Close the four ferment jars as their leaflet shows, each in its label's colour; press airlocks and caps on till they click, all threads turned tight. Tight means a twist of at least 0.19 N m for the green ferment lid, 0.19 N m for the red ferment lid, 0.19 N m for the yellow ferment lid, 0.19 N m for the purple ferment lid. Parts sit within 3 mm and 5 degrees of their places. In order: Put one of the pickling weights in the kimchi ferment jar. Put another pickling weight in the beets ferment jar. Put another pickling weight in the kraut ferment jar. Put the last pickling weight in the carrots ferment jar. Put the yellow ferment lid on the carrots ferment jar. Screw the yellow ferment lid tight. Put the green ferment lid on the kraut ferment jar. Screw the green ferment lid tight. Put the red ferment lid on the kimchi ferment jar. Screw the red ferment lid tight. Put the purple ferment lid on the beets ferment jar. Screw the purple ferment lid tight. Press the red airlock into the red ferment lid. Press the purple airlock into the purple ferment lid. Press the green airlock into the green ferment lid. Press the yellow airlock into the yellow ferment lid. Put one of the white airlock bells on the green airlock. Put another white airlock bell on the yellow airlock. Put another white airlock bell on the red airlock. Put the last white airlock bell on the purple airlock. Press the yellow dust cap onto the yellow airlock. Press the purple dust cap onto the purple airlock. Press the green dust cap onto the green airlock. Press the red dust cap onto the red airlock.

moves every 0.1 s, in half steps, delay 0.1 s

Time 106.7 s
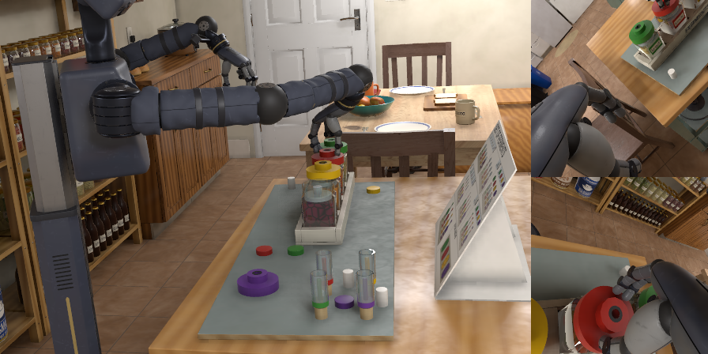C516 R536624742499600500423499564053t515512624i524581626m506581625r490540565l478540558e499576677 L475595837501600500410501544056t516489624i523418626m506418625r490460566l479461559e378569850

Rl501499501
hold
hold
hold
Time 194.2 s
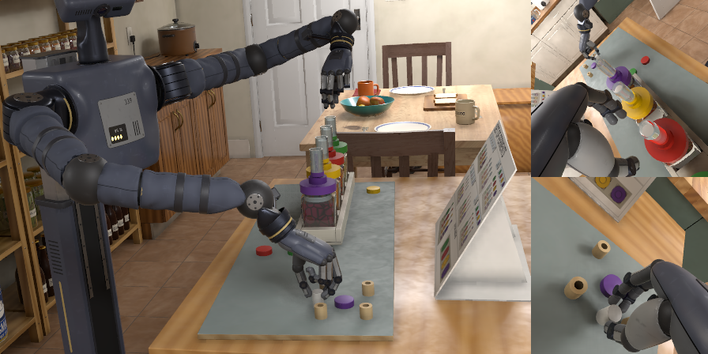C516 R519654586500600500599500487016t515531625i524563626m506561625r490540565l479539559e416590587 L545594747499600498530502595050t515486625i524421626m507421626r490460562l478460558e491570806

R504450528t501509497i499493498m500496498r500500497l501500497e499468493 L566598545502480499500r500500502
R503434552r500500497l501501498e502462493 L561604541502480499500r500500502
R504426576500498500500t502510497l501501498e508458497 L555610538502480499500r500500502e511508488
R507426592t502512497r500500497l500500498 L549616533502480499500r500500502l501501501e514508486
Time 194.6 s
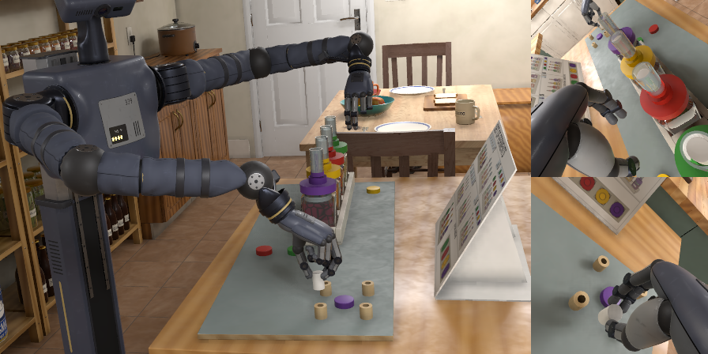C516 R520642594500600500599500487015t514532624i524562626m506561625r490540561l479540556e417582586 L559616757499600499517501599050t515486625i524420626m507421626r490460564l478460559e493572804

R508432601501496502500t502513497i498493498m500495499l500500498 L540618527500480497500e515514483
R509434605501496502500t502513496i498492497m500495498r500501497l500500498 L531622524500482497500
R509436605500496500500t502513496l500501498 L521612514500486497500
R509436605500496500500r500501498 L513596507502490499500
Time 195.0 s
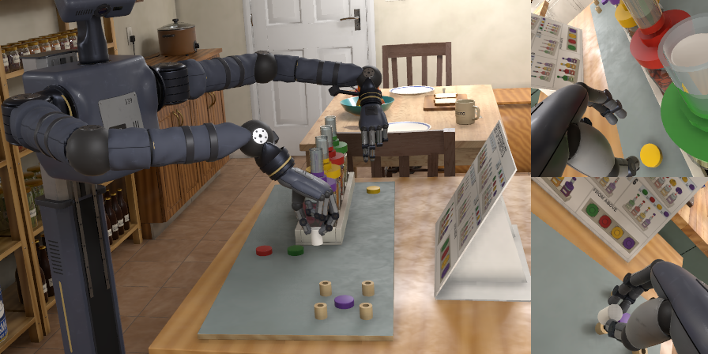C516 R521627617500600500599500490014t514532624i524562626m506561625r490541558l479540553e422575589 L567641763499600500503500600050t515486625i524420626m507421626r490460566l479461560e497576799

R509436605i499492498r499501498l500501498 L505568503
R508436606501496502500 L500542500
R508436606e540460545 L500518500
R508436606500496500500e544458552
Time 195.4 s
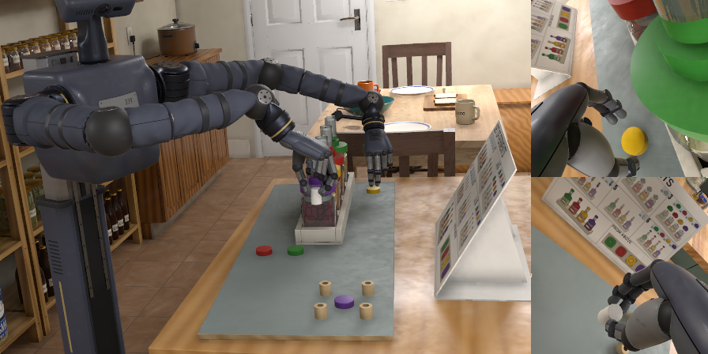C516 R523614639500600500600500493014t514532624i524562626m506560625r490542556l478541551e431567598 L568654763499600500500500600050t515486625i524420626m507421626r490460566l479461560e499580797

R506436605e543460558
R506438605500496500500r500501500e538458561
R509442605
R509448605500498500500
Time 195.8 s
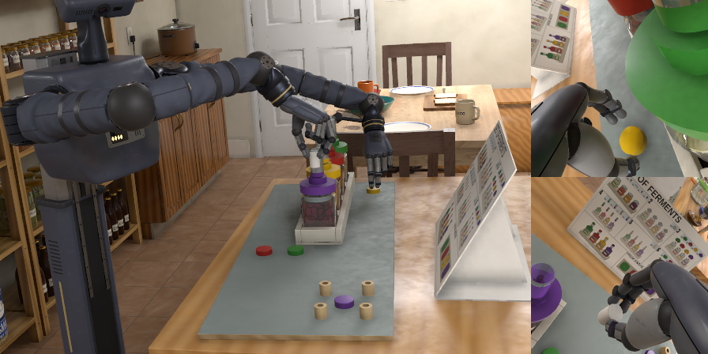C516 R524600662500600500600500495014t514532624i525562626m506560625r490542556l478541551e440558612 L568654763500600500500500600050t515486625i524420626m507421626r490460566l479461560e499580797

R508464593
R506484575
R502506544 L499500498
R501518517502498499500
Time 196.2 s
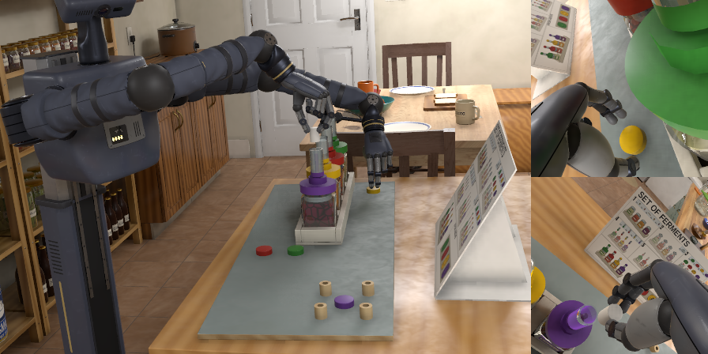C516 R525594681500600500600500496014t514532624i525562626m506560625r490542556l478541551e445556624 L568654763500600500500500600050t515486625i524420626m507421626r490460566l479461560e499580797

R500514503
hold
hold
hold
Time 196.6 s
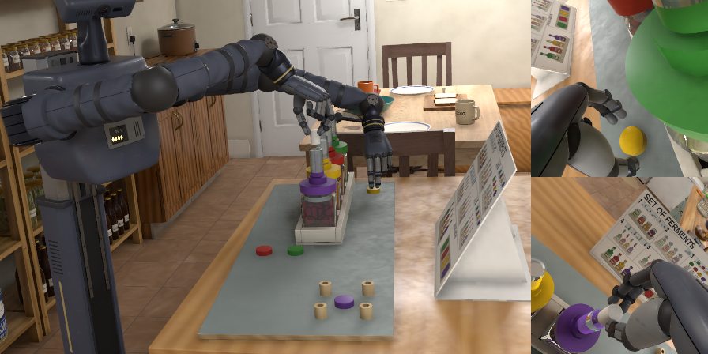C516 R526596682500600500600500496014t514532624i525562626m506560625r490543556l478541551e445557623 L568654763500600500500500600050t515486625i524420626m507421626r490460566l479461560e499580797

R500512497508502501500
R501524494516502500500
R499532496513500500500
R499530496e496510488
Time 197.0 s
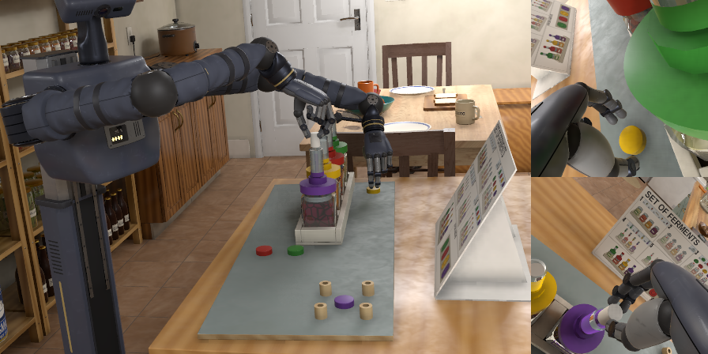C516 R526600682500600507600500495014t514532624i525562626m506560625r490543556l478541551e445561620 L568654763500600500500500600050t515486625i524420626m507421626r490460566l479461560e499580797

R500524500e500506497
R498514501t503513496i498491497m499496499
R498508501
hold
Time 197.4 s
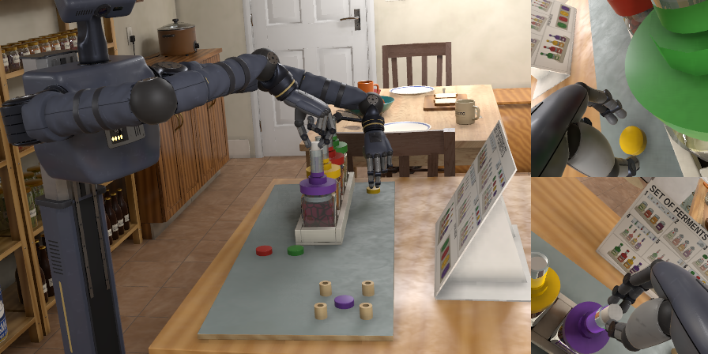C516 R525604682500600508600500496014t515532624i524562626m506561625r490543556l478541551e445562620 L568654763500600500500500600050t515486625i524420626m507421626r490460566l479461560e499580797

hold
hold
Rt502510498i499493498m500497499 L500516500t500496500i500505500m500505500
R498498501t501503499i500498499m500499499 L499530498499500498500t500495500
